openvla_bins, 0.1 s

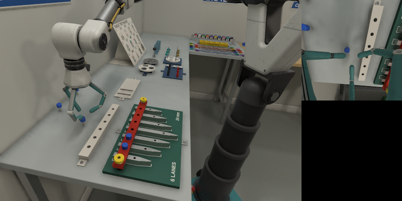R -247 66 651, -6 84 54, 83 34 -44, 38, tips 0 -25 167, 22 13 167, -22 13 167. Base. Camera 473, 7 -84 -54

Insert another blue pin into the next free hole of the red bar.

126 129 131 128 128 128 56 128 128 128 128 128 128 128 128 128 128 128 128
